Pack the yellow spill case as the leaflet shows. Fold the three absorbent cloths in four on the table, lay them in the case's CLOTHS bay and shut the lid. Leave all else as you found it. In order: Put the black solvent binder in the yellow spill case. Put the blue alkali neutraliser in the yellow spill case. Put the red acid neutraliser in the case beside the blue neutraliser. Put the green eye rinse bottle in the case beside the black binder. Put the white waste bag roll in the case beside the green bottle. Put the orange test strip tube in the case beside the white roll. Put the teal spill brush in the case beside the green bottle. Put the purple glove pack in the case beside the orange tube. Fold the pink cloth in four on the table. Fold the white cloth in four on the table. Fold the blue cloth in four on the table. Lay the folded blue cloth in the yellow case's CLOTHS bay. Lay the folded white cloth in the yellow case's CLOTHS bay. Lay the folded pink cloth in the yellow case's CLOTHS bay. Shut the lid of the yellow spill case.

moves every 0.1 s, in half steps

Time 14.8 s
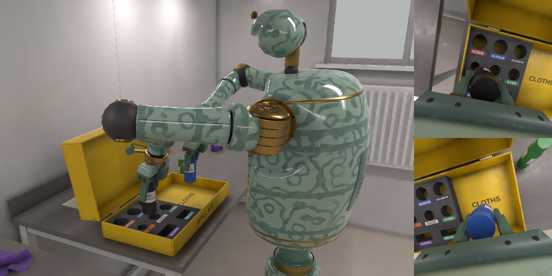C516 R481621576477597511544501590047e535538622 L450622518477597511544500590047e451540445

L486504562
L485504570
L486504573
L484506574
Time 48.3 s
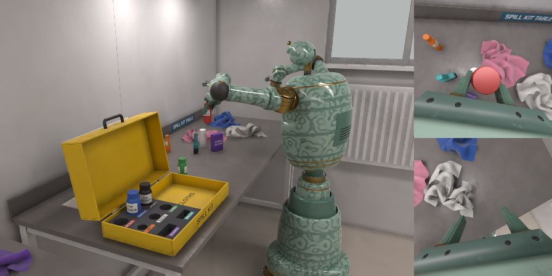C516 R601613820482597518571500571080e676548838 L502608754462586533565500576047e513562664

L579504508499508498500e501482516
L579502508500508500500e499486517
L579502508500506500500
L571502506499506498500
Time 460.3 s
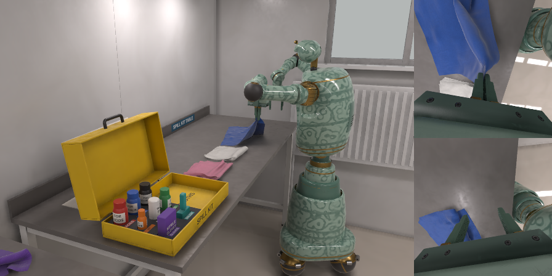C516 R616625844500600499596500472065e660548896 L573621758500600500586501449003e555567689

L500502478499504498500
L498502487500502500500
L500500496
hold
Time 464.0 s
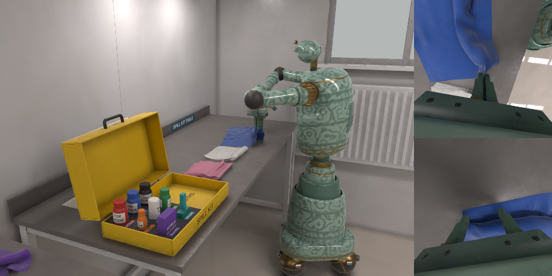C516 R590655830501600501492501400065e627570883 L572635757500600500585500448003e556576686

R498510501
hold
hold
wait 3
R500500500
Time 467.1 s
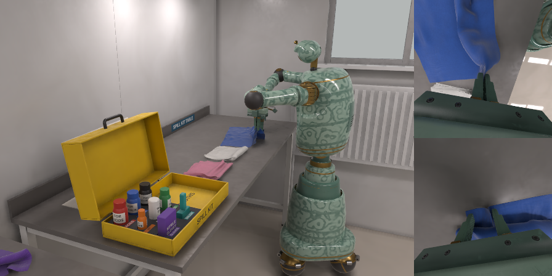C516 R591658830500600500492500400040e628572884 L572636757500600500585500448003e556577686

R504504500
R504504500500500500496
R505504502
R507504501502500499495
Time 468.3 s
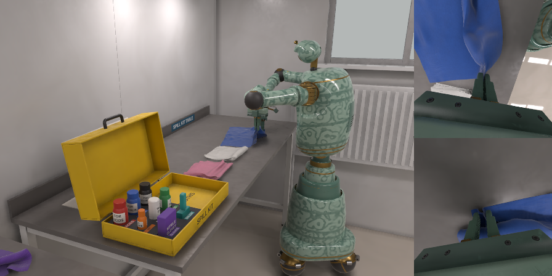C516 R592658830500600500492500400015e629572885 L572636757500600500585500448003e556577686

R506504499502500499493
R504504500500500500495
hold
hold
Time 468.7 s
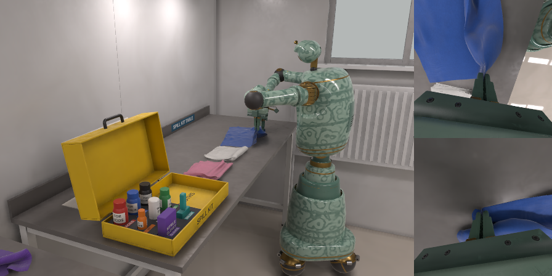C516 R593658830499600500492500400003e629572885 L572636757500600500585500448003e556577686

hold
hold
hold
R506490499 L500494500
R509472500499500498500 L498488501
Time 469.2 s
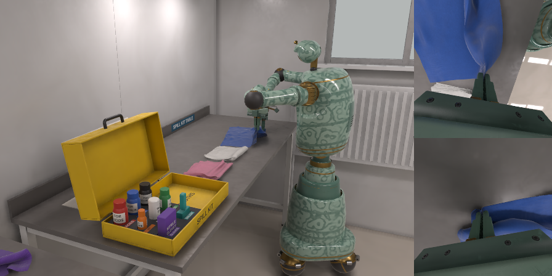C516 R594657830500600500492500400003e629572885 L572635757500600500585500448003e556577686

R510452497 L497484504
R512438497 L497480504498500501500
R512430497 L495478503
R511428499501498497500 L493476504
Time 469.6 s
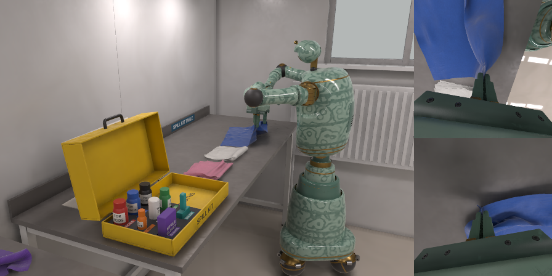C516 R596643829500600500492500400003e632564886 L571631757500600500585500448003e555574687

R507428501502498499500 L489474505501498502500
R501428502501498502500 L486472507
R494428505503498505500 L478466511503498505500
R485428510504498509500 L473464513504498509500
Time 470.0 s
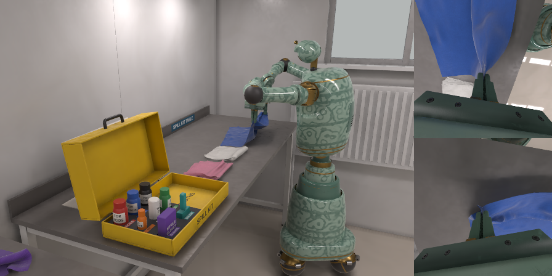C516 R595628830497600502494501400003e636555887 L567624759497600501586503449003e555570687

R479428512505498511500 L469462515505498511500
R478430513507498510500e520452495 L470460517506498513500
R478430515507496510500e517454489 L469458518506496513500
R478430513505496511500e518460491 L466458517506496513500
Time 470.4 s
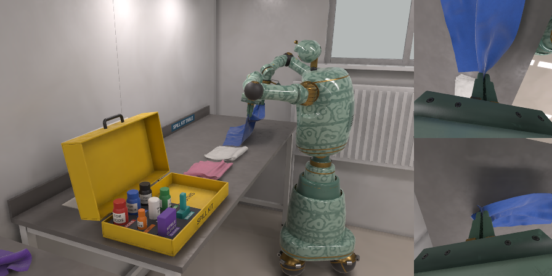C516 R590612833489599506496505400003e640545886 L560616763488599505587513452003e555566688

R476430514505498511500 L464458518505498511500
R472432516507498510500 L464458518505498511500
R467436518508496512500 L460458519508498512500
R461438521509496514500 L454454520509498514500
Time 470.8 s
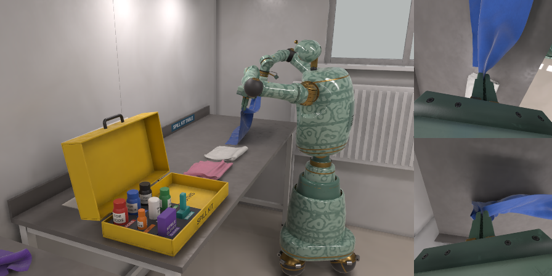C516 R583598837481598510497510401003e643538884 L551606767480598510586522454003e555562690

R458442523509496514500 L451452524508498516500
R453446523508498516500 L450452525509498518500
R450448525508498516500 L446452526508498516500
R448448525510496515500 L446452526508498516500
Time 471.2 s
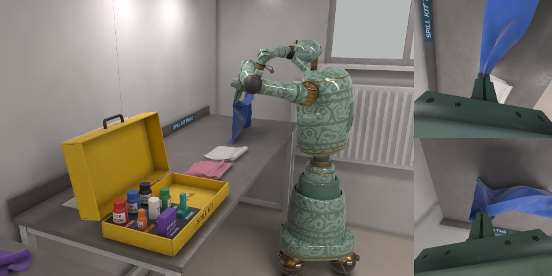C516 R573586843470594515498515401003e644533881 L540596773469594514584534457003e555559693

R448448525510496515500 L446450526509500518500
R451446526511498517500 L446450526509500518500
R450446525511498517500 L446450526511498517500
R448446525510496515500 L446450526511498517500
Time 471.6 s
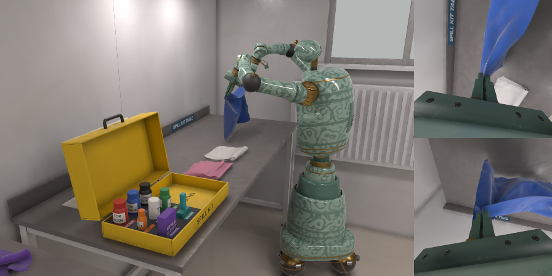C516 R561575848459589521498522403003e643530878 L528586779458589520579546460003e554557697

R448446525510496515500 L444450527508500516500
R450450525510496515500 L444454527508498516500
R446458526509498518500 L442460528509498518500
R442468528509498518500 L442470528509500518500
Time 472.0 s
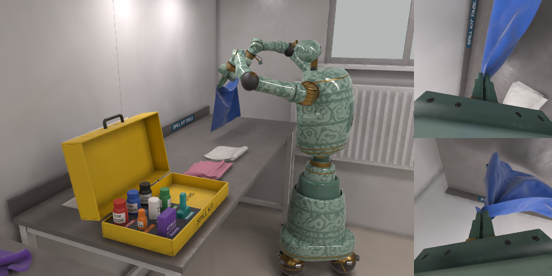C516 R549565854449582526498528404003e641529874 L515576785448582525573557464003e553556703

R437478531511498517500 L437482531509500518500
R435488532508500516500 L433490532511500517500
R433496532508500516500 L432496533508500516500
R433500535508500516500 L433500535508500516500
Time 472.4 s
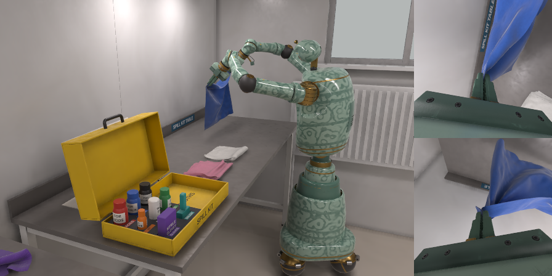C516 R535563861440574530495534406003e635532872 L501575792440574529567567467003e551560710

R433502535508500516500 L433502535509500518500
R433502532508500516500 L433502532509500518500
R441502529508500516500 L441502529508500516500
R450502525507500514500 L450502525507500514500
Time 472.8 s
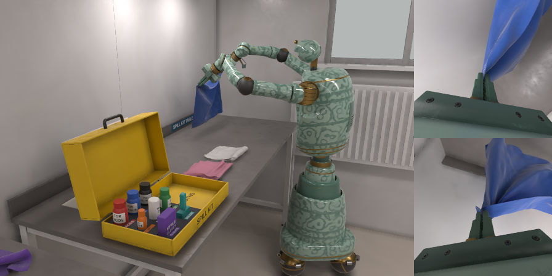C516 R521563868433566534491538408003e628537869 L487575799432566533559575471003e550564717

R463500520505500511500 L462500518505500511500
R475500512504500507500 L476500514504500507500
R487500506 L489498505503500505500
L498498501
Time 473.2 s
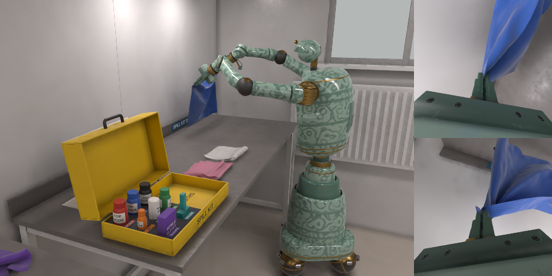C516 R516564871430563535489540409003e624540867 L482575801429562534555579473003e550566721

hold
hold
hold
hold
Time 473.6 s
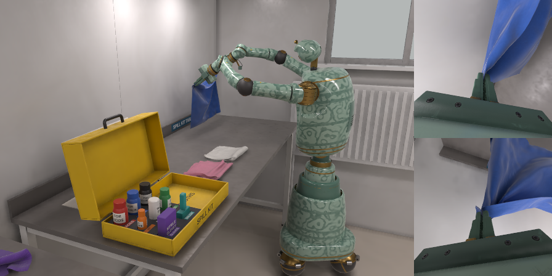C516 R516564871430562535490539409003e624540867 L482575801429562534555579473003e550566720

hold
hold
hold
hold
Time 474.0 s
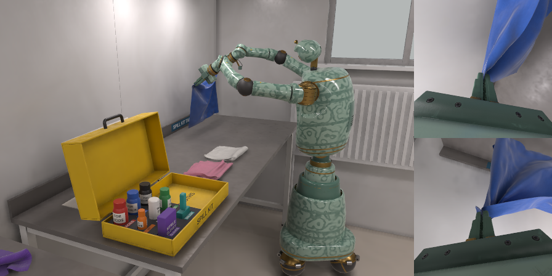C516 R516564871430563535490539409003e624540867 L482575801429562534555579473003e550566720

hold
hold
hold
hold
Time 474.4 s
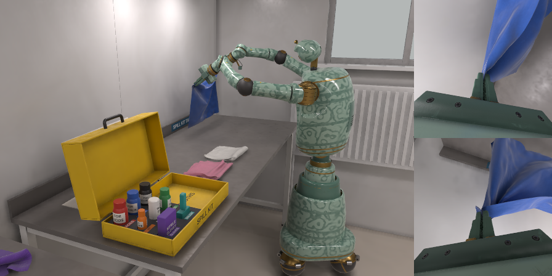C516 R516564871430563535490539409003e624540867 L482575801429562534555579473003e550566720

hold
hold
hold
hold
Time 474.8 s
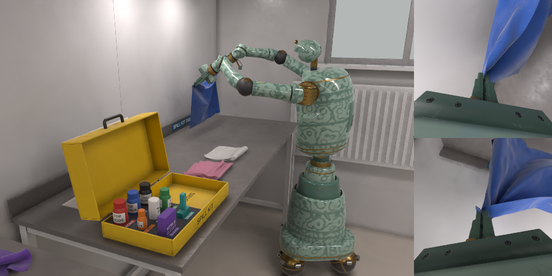C516 R516564871430563535490539409003e624540867 L482575801429562534555579473003e550566720

hold
hold
hold
hold
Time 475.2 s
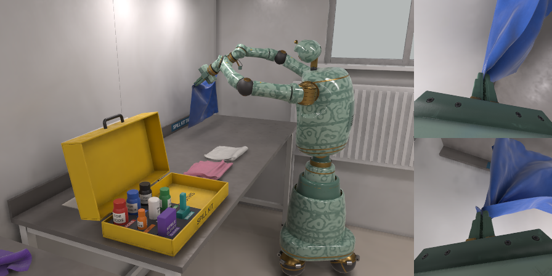C516 R516564871430563535490539409003e624540867 L482575801429562534555579473003e550566720

hold
hold
hold
hold
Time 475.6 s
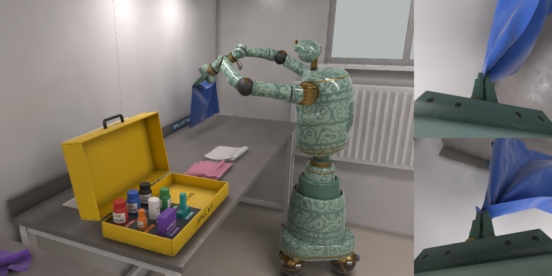C516 R516564871430563535490539409003e624540867 L482575801429562534555579473003e550566720

hold
hold
hold
hold
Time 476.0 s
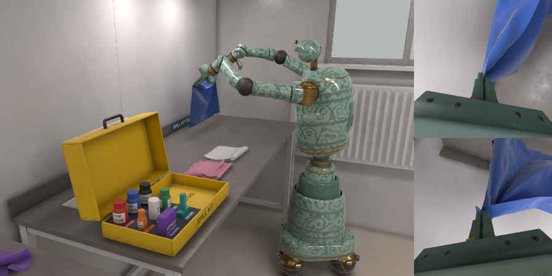C516 R516564871430563535490539409003e624540867 L482575801429562534555579473003e550566720

hold
hold
hold
hold
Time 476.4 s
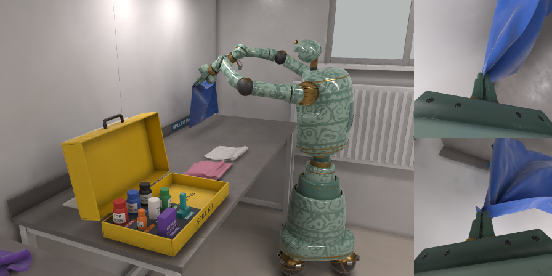C516 R516564871430563535490539409003e624540867 L482575801429562534555579473003e550566720

hold
hold
hold
hold
hold
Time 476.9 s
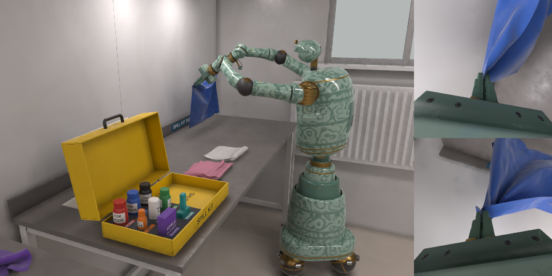C516 R516564871430563535490539409003e624540867 L482575801429562534555579473003e550566720

hold
hold
hold
hold
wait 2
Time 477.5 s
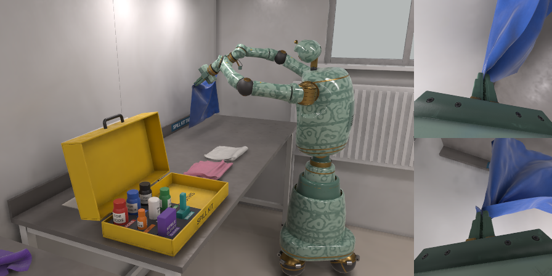C516 R516564871430563535490539409003e624540867 L482575801429562534555579473003e550566720

hold
hold
hold
hold
hold
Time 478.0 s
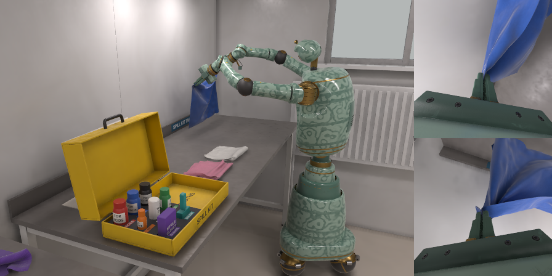C516 R516564871430563535490539409003e624540867 L482575801429562534555579473003e550566720

R502508499496504502500 L502508499
R503520501490510503500 L502522499499500498500
R504534505484514503500 L500534500
R505540506480516505500 L500542500500500496500
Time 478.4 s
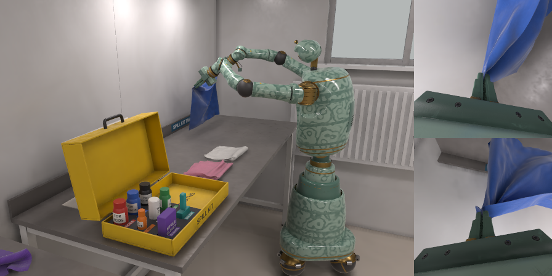C516 R517568871431564535483533407003e624542869 L482580801430562534556578472003e550568720

R505546506478518506500 L503546501498500496500
R507548505478520504500 L502548499498500496500
R507548505478520504500 L504548498498500496500
R508548503476520505500 L505548497498502496500
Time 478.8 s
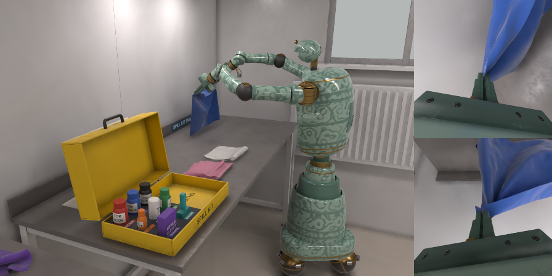C516 R518579872434567534469516406003e624547872 L482590801432565533559576472003e549573719

R515544499478520504500 L513544494498500496500
R526540494479518503500 L520540490497500495500
R536536487483514497500 L531534485496500491500
R544534481488508493500e517496516 L538530482495500489500
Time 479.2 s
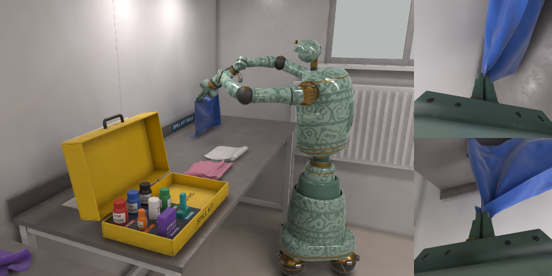C516 R523588871437571532457502410003e626550876 L486599799435569532562573470003e549577716

R551530477488506490500e524488517 L545526478495500489500
R558526472488506490500e525490519 L552524475494500487500
R559524471488508490500 L554522474494500487500
R558528472488506490500 L552524475494500487500
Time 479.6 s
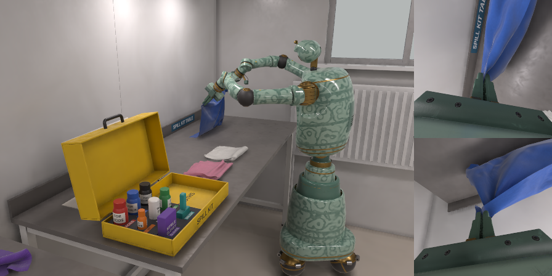C516 R534594865443577529452497412003e631548880 L497605794441575530567566467003e550578710

R558532472490504489500 L550528475494500487500
R556534473492504488500 L550530475494500487500
R554534474492502488500 L550530475494500487500
R554538474494502487500 L549532476493500486500
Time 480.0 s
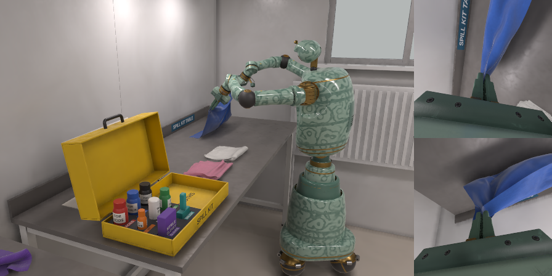C516 R546602860450583525449495414003e635549884 L508611789447581526573559465003e550579704

R552540475494500487500 L547534477493500486500
R550542475494500487500 L547536477494500487500
R552542475494500487500 L547534477494500487500
R552542475494500487500 L547534477494500487500
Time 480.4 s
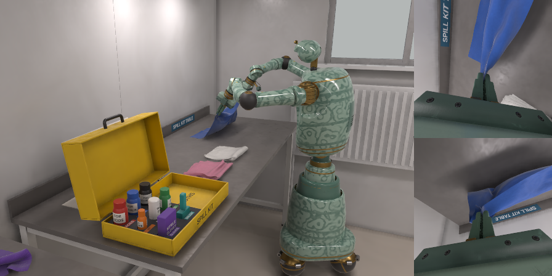C516 R557611854457588521449496414003e637551886 L517619784455586523578550462003e551580700

R552542475494500487500 L549536476494500487500
R552542475494500487500 L549536476493500486500
R552542475493500486500 L547534477493500486500
R550540475494500487500 L545532478494500487500
